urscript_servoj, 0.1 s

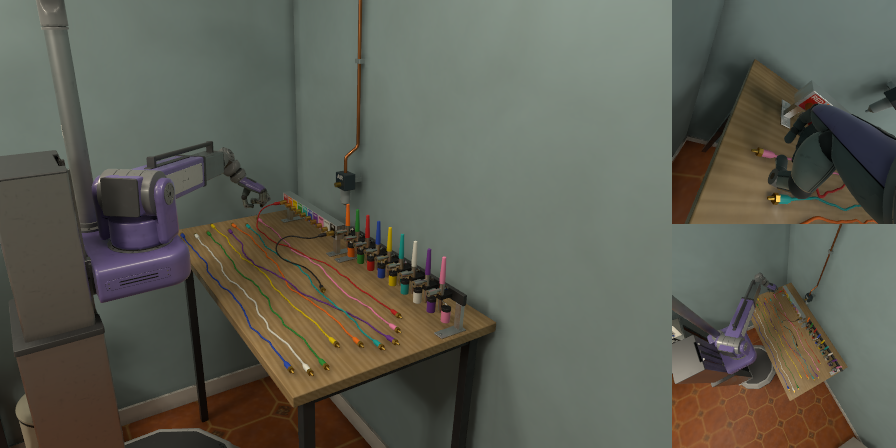R joints -50 83 171 -37 -78 77, 566 456 54, -3 -8 -100, 93 -38 0, 6, tips 17 30 104, 18 66 105, 6 36 87, -9 31 79, -18 32 70. Torso joints 693. Base. Camera -190 -1332 742, 49 79 -36, 85 -53 0
servoj([-0.8770, 1.4513, 0.171, -0.6521, -1.3534, 1.3493])
rq_move(238)
set_thumb([0.017, 0.030, 0.104])
set_index([0.018, 0.066, 0.105])
set_middle([0.006, 0.036, 0.087])
set_ring([-0.009, 0.031, 0.079])
set_little([-0.018, 0.032, 0.070])
set_torso([0.693])
set_base([0.000, 0.000, 0.0000])

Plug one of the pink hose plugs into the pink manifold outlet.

servoj([-0.8686, 1.4168, 0.162, -0.6546, -1.2497, 1.2861])
rq_move(240)
set_thumb([0.017, 0.029, 0.104])
set_ring([-0.009, 0.031, 0.078])
set_base([0.000, 0.000, 0.0002])
